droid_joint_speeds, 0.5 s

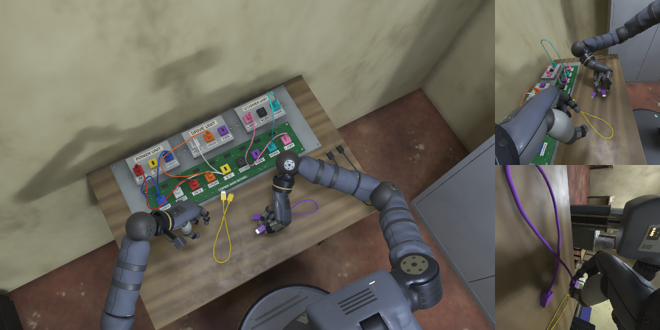R joints 47 27 -55 91 111 -96 -147, 404 -14 50, -5 77 -64, -100 -9 -3, 4, tips 15 32 124, 17 58 125, 6 44 64, -10 41 57, -21 41 52. L joints 64 54 -54 104 109 -77 -10, 462 164 180, -35 -18 -92, -48 88 1, 16, tips 15 -25 124, 15 -69 126, 6 -43 74, -10 -40 66, -22 -39 59. Torso joints 662. Base. Camera 152 223 1489, 30 -19 -94, -47 -88 3

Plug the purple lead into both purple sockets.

[0.21, 0.15, 0.13, 0.48, -0.21, 0.31, 0.45, 1.00, 0.004, 0.008, -0.004, 0.002, -0.006, -0.004, 0.000, 0.002, -0.001, -0.002, 0.002, -0.002, -0.001, 0.002, -0.001, 0.07, -0.21, -0.05, -0.11, -0.05, -0.05, -0.01, 0.84, 0.000, 0.000, 0.000, 0.000, 0.000, 0.000, 0.000, 0.000, 0.000, 0.000, 0.000, 0.000, 0.000, 0.000, 0.000, -0.002, 0.000, 0.000, 0.000]
